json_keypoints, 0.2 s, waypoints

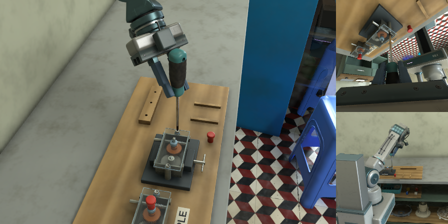R 592 8 999, -55 37 -75, -57 -82 0, 26. Camera 414 541 1438, 26 -70 -67, -94 -34 -1
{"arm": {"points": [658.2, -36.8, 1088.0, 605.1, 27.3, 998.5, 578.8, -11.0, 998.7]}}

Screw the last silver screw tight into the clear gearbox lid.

{"arm": {"points": [658.2, -36.9, 1083.9, 597.7, 16.4, 994.4, 586.4, -0.1, 994.5]}}
